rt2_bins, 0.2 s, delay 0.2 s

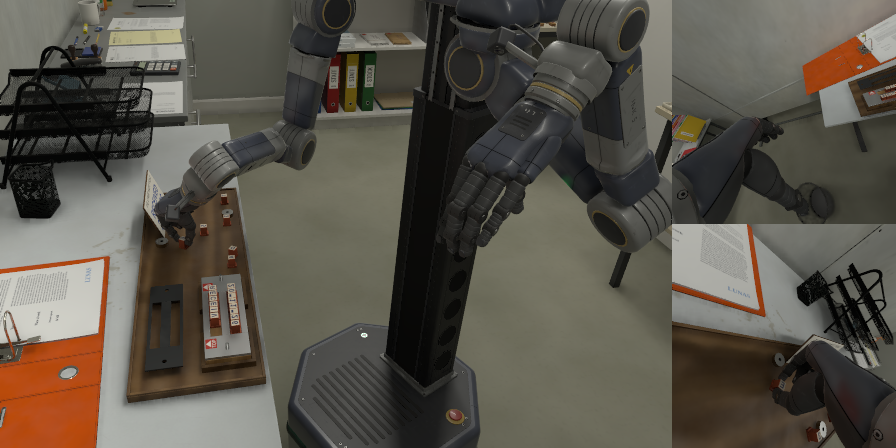R 432 -201 778, -18 -10 -98, 47 -88 0, 3, tips 15 34 124, 16 60 126, 6 44 74, -10 40 66, -21 39 59. L 322 429 1111, 0 0 -100, -100 0 0, 96, tips 15 12 123, 21 -106 124, 4 -106 125, -13 -107 122, -28 -104 102. Base. Camera 810 773 1461, -53 -66 -54, -79 61 4

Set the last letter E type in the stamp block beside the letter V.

0 128 128 132 128 128 128 255 128 130 127 129 125 127 128 128 127 128 128 126 128 128 126 128 128 128 128 128 128 0 128 128 128 128 128 128 128 128 128 128 128 128 128 128 128 128 128 128
